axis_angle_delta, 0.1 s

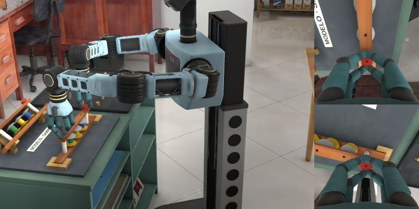R 454 -124 111, 0 0 -100, -20 -98 0, 0, tips 20 -6 129, 19 0 129, -19 4 130, -19 -2 129. L 563 87 110, 0 0 -100, -87 50 0, 0, tips 19 3 130, 19 -4 130, -19 -2 129, -19 5 130. Base. Camera 603 1657 947, -22 -87 -43, -97 26 -2

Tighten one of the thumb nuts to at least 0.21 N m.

right position: 0.2 0.1 0.3; rotation: 0.00 0.00 1.00 12.5; gripper: 0.8; thumb: -0.1 -1.0 0.2; index: 0.0 1.6 0.2; middle: 0.0 1.2 0.1; ring: 0.0 -1.4 0.2
left position: -0.1 0.0 0.3; rotation: 0.00 0.01 1.00 12.0; gripper: 1.0; thumb: -0.1 1.4 0.2; index: 0.0 -1.3 0.2; middle: 0.0 -1.4 0.2; ring: 0.0 1.2 0.1
base: 0.0 0.0 0.0
